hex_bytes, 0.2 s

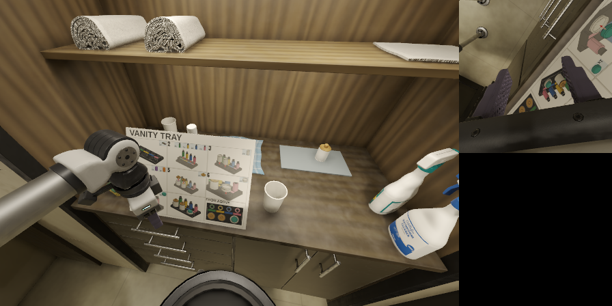R -206 421 228, 0 100 1, -63 -1 78, 62. Base. Camera 649, 0 67 74, 100 0 0

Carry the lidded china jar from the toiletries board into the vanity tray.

8008008008008008006F5792634680
